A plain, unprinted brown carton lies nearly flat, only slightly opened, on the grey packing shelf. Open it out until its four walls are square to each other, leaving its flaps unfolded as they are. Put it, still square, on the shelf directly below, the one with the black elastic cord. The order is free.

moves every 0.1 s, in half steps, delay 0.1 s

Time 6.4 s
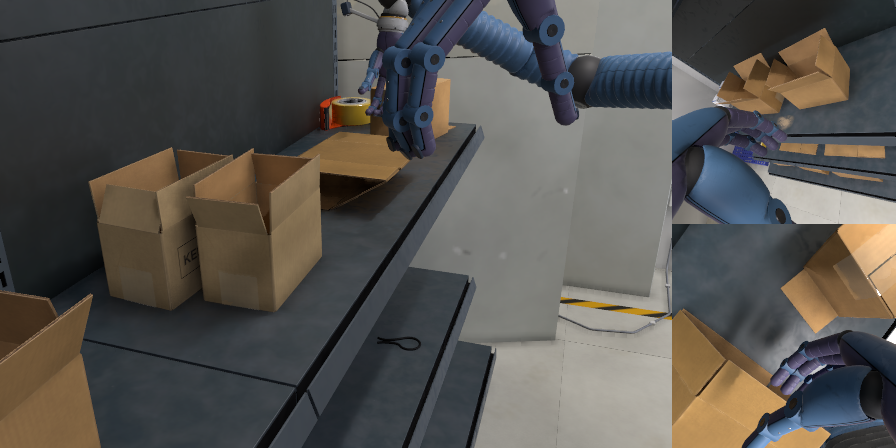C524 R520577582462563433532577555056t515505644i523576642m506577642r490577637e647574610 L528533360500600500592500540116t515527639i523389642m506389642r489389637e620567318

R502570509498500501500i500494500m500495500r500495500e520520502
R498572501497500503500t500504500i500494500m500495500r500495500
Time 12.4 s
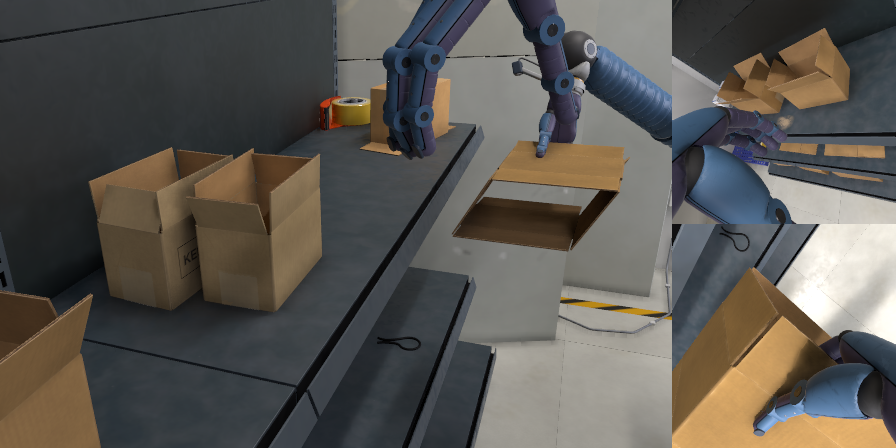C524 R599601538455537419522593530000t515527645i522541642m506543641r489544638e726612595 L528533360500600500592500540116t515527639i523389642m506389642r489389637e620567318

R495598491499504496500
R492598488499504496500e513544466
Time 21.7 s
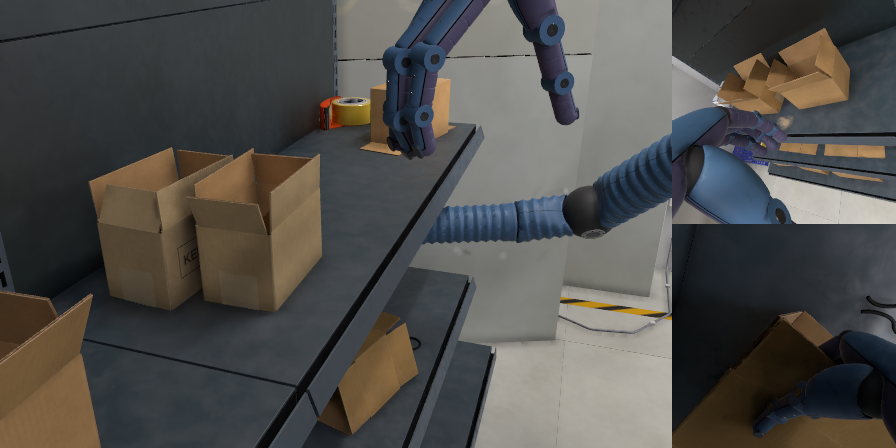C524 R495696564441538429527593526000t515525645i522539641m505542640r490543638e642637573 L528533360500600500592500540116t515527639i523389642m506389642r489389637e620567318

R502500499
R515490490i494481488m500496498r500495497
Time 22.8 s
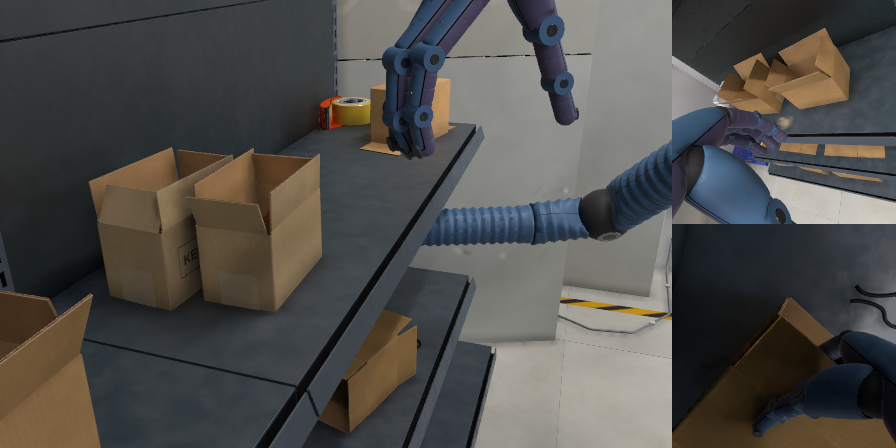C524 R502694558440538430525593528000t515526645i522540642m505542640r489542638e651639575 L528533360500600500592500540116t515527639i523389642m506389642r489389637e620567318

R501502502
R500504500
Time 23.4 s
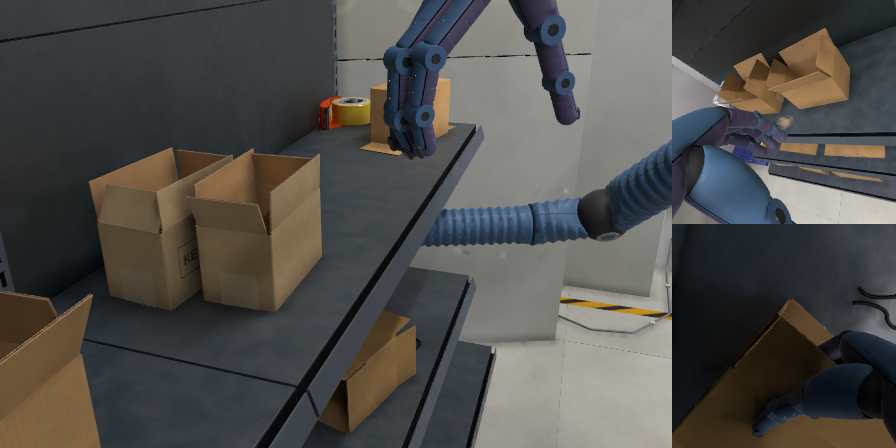C524 R501694559440537430525593528000t515525645i522539641m505542640r489542637e650639574 L528533360500600500592500540116t515527639i523389642m506389642r489389637e620567318

hold
R502496499
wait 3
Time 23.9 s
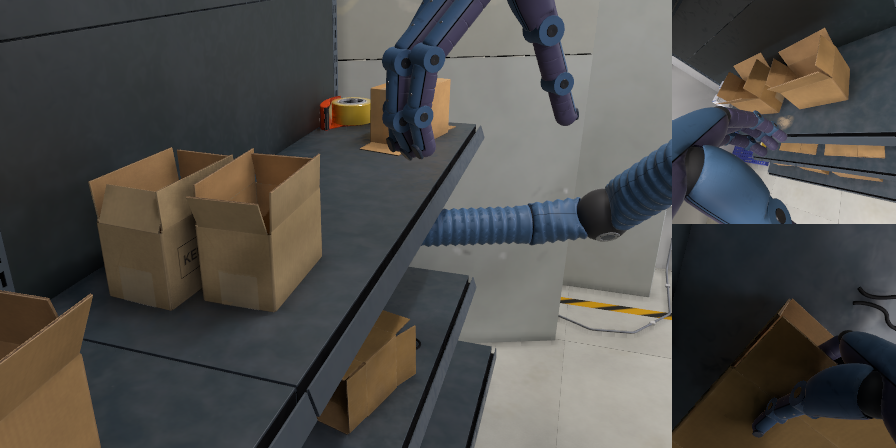C524 R501694559440537430525593528000t515525645i522540641m505542640r489542637e650639574 L528533360500600500592500540116t515527639i523389642m506389642r489389637e620567318

R502494499t503531497i493480487
hold
hold
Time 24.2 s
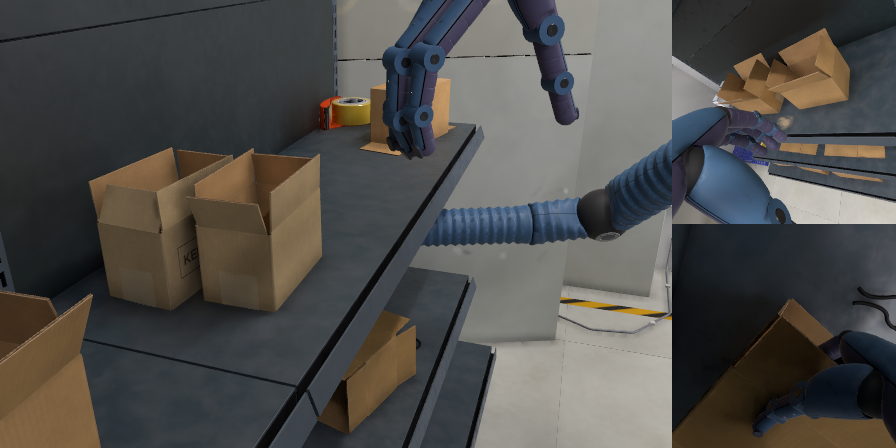C524 R501694559440538430525593528000t515526645i522540641m505542640r489542638e650639574 L528533360500600500592500540116t515527639i523389642m506389642r489389637e620567318

hold
R503496500t503522498i495485491m500498498r501496498
R503500500t501506500i499496498m500499500r500499499
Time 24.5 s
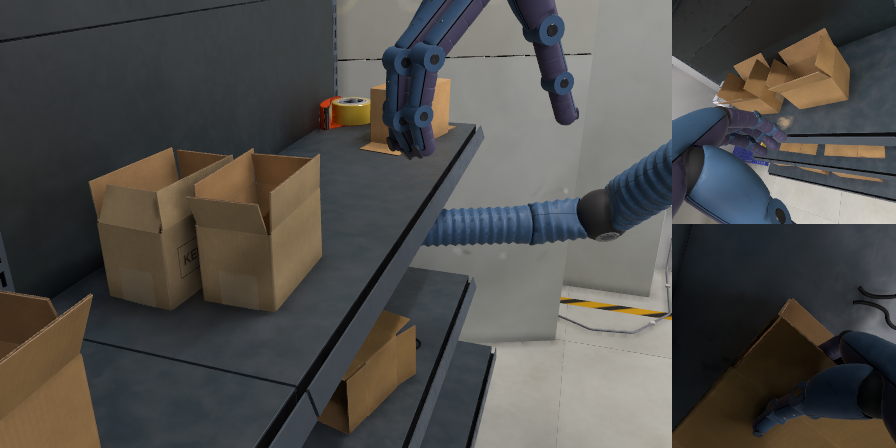C524 R501694559440537430525593528000t515526645i522540642m505542640r489542638e650639574 L528533360500600500592500540116t515527639i523389642m506389642r489389637e620567318

R504502499t500499500i500501500m500501500r500501500
R504502499
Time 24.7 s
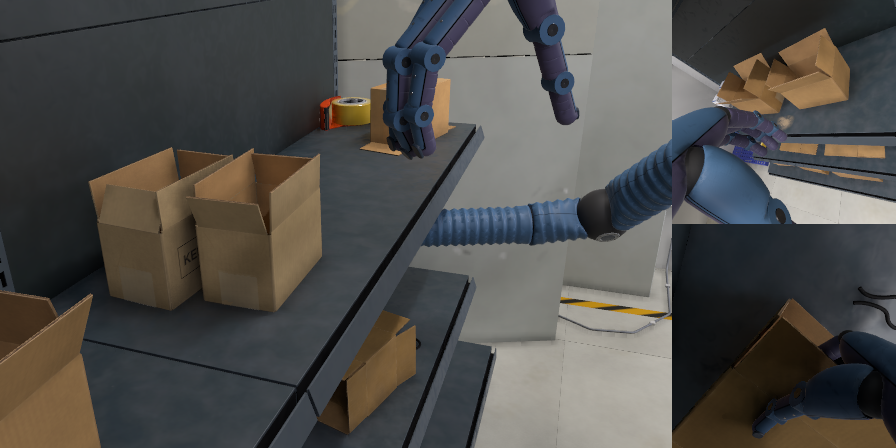C524 R501694559440537430525593528003t515523645i523540642m505542640r489543637e650640574 L528533360500600500592500540116t515527639i523389642m506389642r489389637e620567318

Rt500501500i500501500m500501500r500501500
Rt500501500i500501500m500502500r500502500
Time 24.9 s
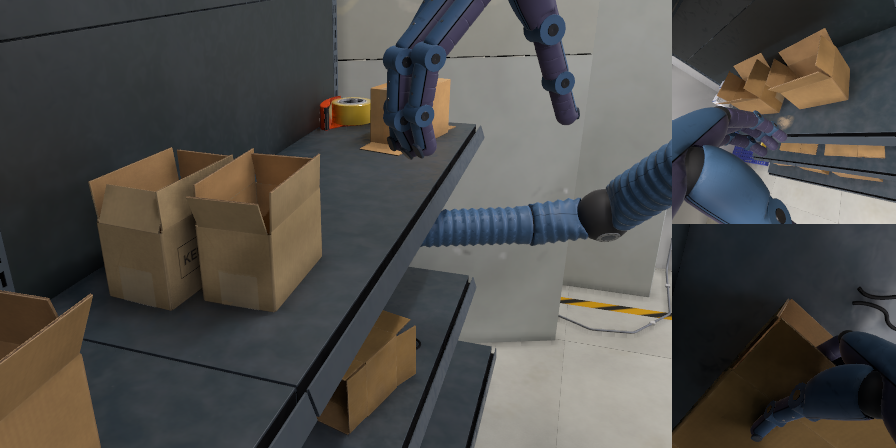C524 R502695559440537430525593528005t515521645i522541642m505543640r489543638e651640574 L528533360500600500592500540116t515527639i523389642m506389642r489389637e620567318

Rt500499500i500504500m500504500r500504500
Rt500495500i500510500m500510501r500509500
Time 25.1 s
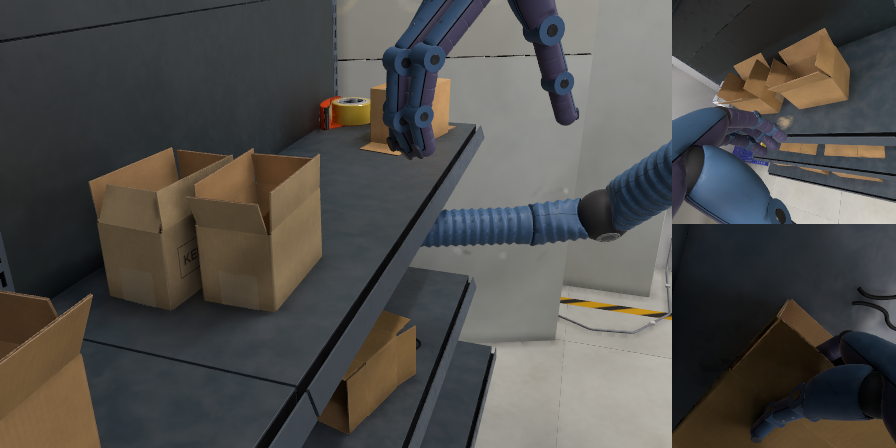C524 R502695559440537430525593528008t515520645i522542642m505545640r489545637e651640574 L528533360500600500592500540116t515527639i523389642m506389642r489389637e620567318

Rt500490500i501516501m500514501r500508499
Rt500485499i501520501m500514501r500513499
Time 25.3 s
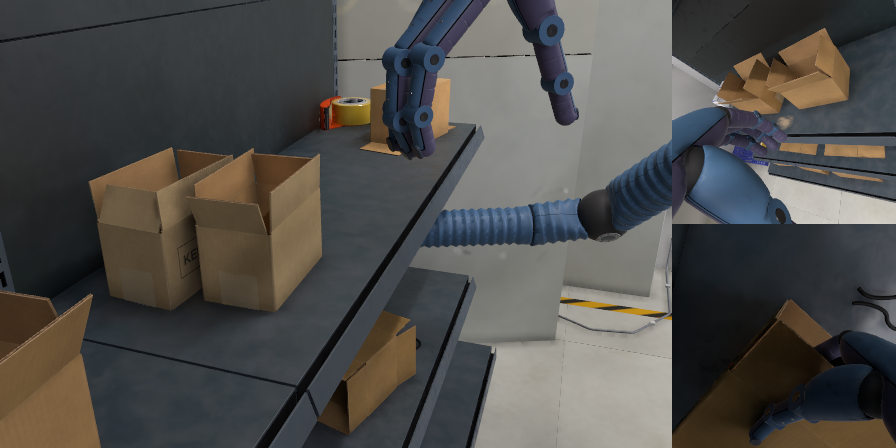C524 R502695559440537430525593528021t515515645i523551642m505553641r489551637e651640574 L528533360500600500592500540116t515527639i523389642m506389642r489389637e620567318

Rt500485498i500519501m501515501r500517500
Rt500489498i500516500m501516501r500520501
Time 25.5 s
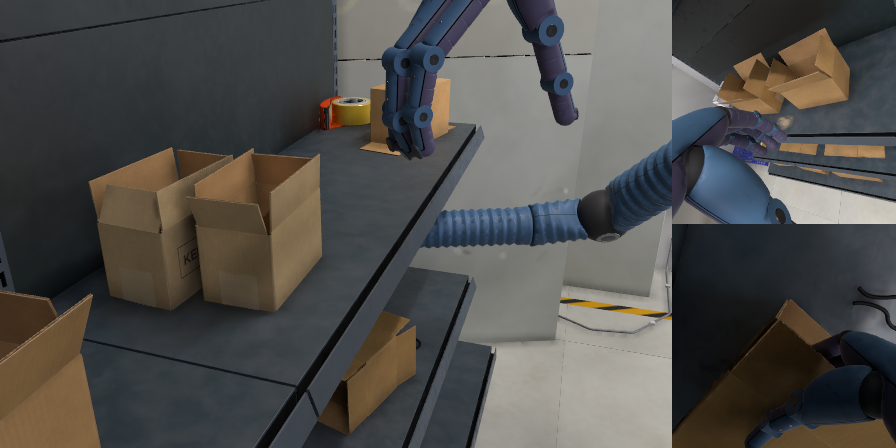C524 R502695559440537430525593528038t515508645i523561642m505560641r489557636e650640574 L528533360500600500592500540116t515527639i523389642m506389642r489389637e620567318

Rt500492498i500513500m501515501r500516501
Rt500492498i500512500m500513500r500513500
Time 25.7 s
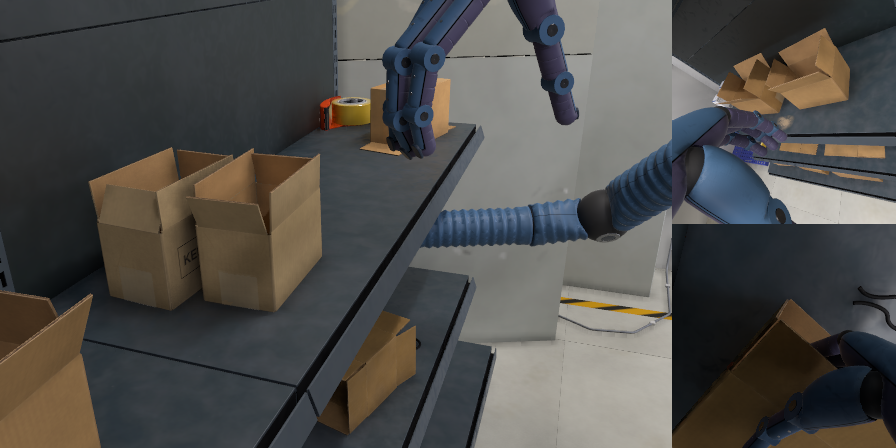C524 R502695559440537429525593528055t515501643i523571643m506570642r489571637e650640574 L528533360500600500592500540116t515527639i523389642m506389642r489389637e620567318

Rt500492498i500510500m500510500r500511500
Rt501495499r500507500
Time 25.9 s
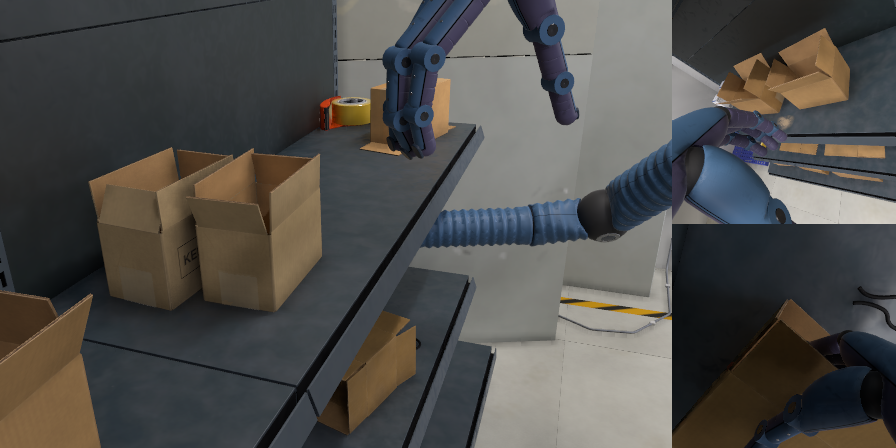C524 R502695559440537429525593528071t514495642i523581643m506580642r489581637e650640574 L528533360500600500592500540116t515527639i523389642m506389642r489389637e620567318

Rt501499500
Rt500501500
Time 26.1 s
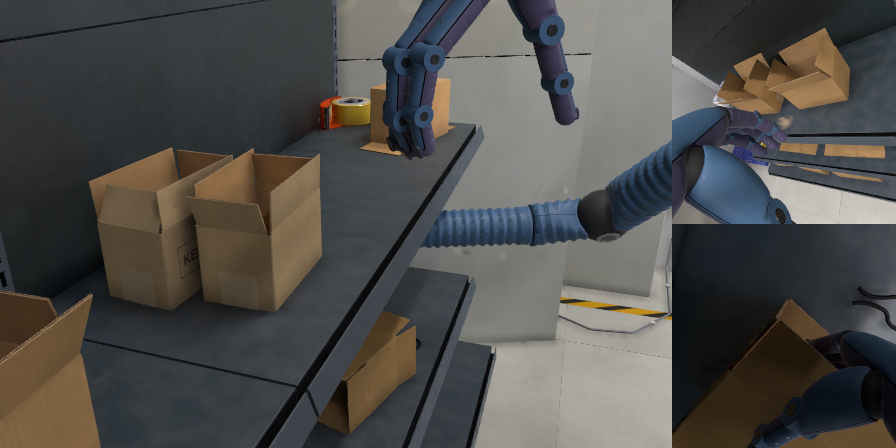C524 R502695559440537430525593528073t515494642i523583642m506583642r489584638e651640574 L528533360500600500592500540116t515527639i523389642m506389642r489389637e620567318

Rt500502501
Rt500503501
R505494503
R518494518t500503500
R534496534t500503500
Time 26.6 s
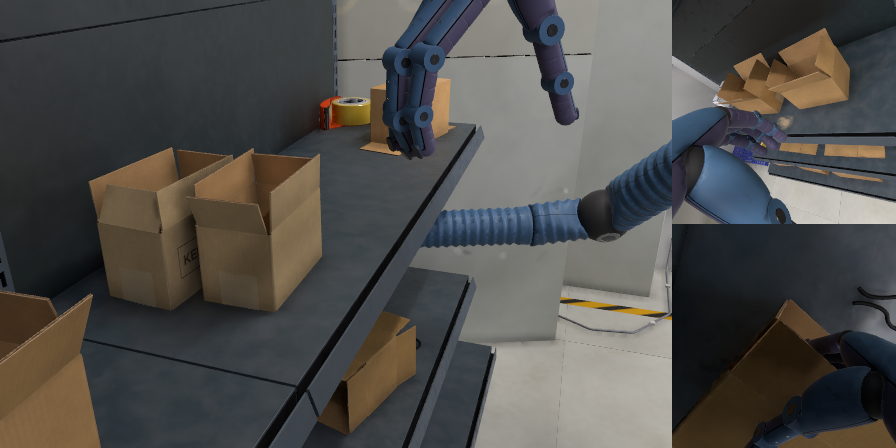C524 R502695559440537430525593528072t515496642i523583642m506583642r489584638e651640574 L528533360500600500592500540116t515527639i523389642m506389642r489389637e620567318

R550496549t500503500
R562496560
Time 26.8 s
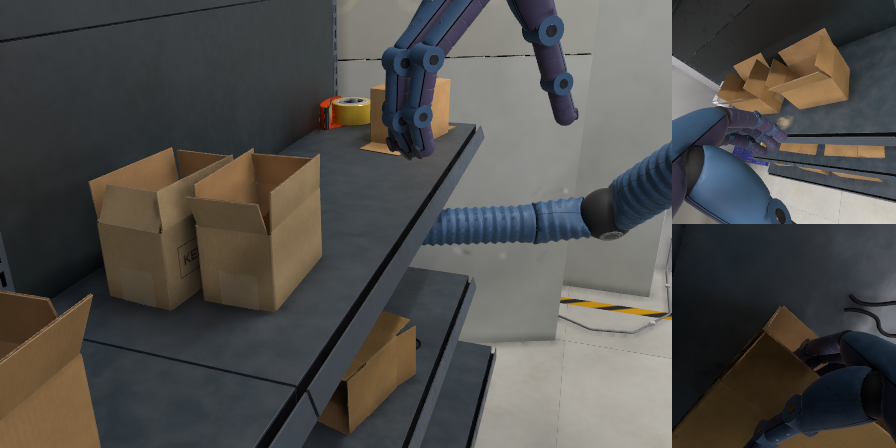C524 R505695563440537430525593528070t515497642i523583642m506583642r489584638e654639576 L528533360500600500592500540116t515527639i523389642m506389642r489389637e620567318

R566494565501500502500
R568496558
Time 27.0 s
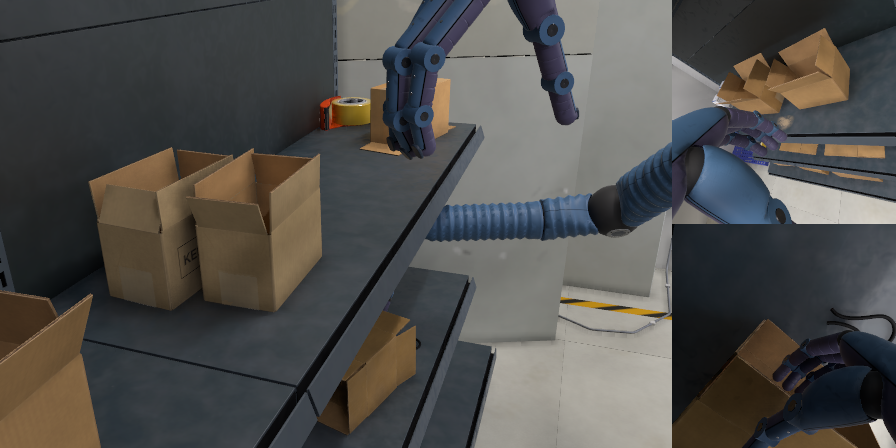C524 R513695571440538430525593528068t515500643i523583642m506583642r489584638e663638580 L528533360500600500592500540116t515527639i523389642m506389642r489389637e621567318

R576496537500500500500
R587496518
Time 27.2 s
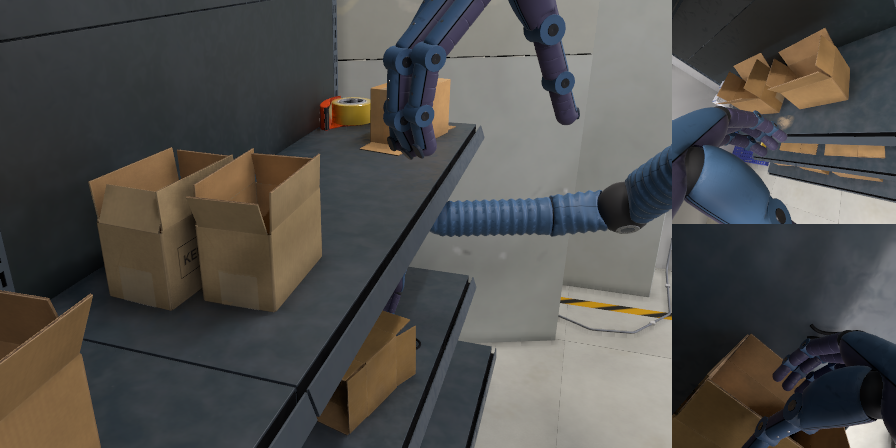C524 R520695577439538430525593529068t515500643i523583642m506583642r489584638e670638582 L528533360500600500592500540116t515527639i523389642m506389642r489389637e621567318

R595496500
R596496489e590502504
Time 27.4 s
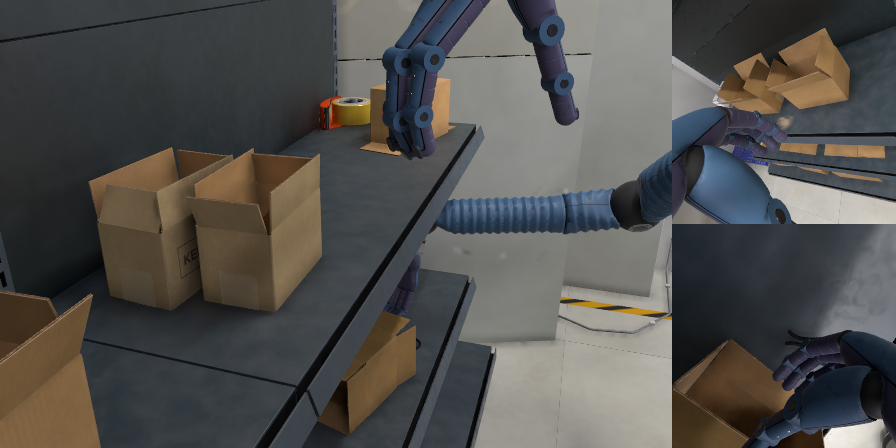C524 R530695578439538430525593529068t515500643i523583642m506583642r489584638e680638583 L528533360500600500592500540116t515527639i523389642m506389642r489389637e621567318

R579496488
R554496493
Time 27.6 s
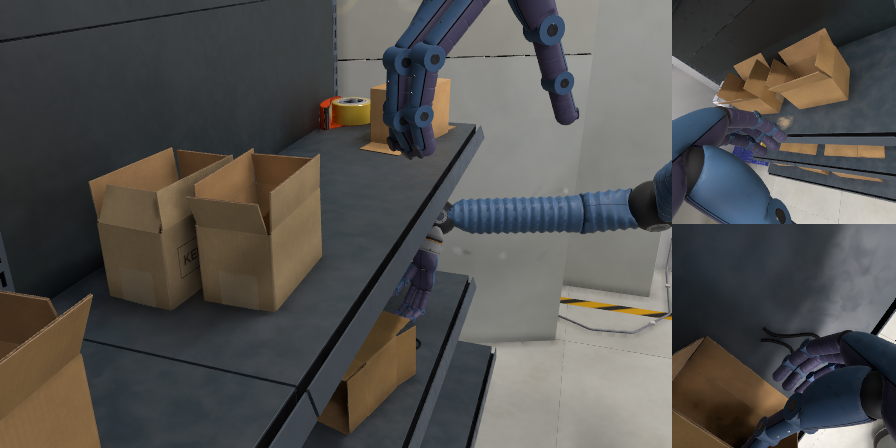C524 R538695577439538430525593529068t515500643i523583642m506583642r489584638e685638583 L528533360500600500592500540116t515527639i523389642m506389642r489389637e621567318

R529498497
hold
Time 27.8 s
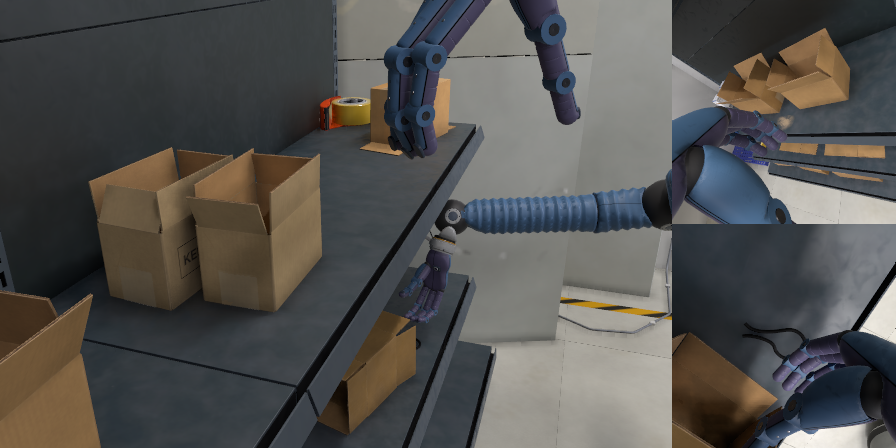C524 R544695576439538430525593529068t515500643i523583642m506583642r489584638e691638583 L528533360500600500592500540116t515527639i523389642m506389642r489389637e621567318

R502496499
hold
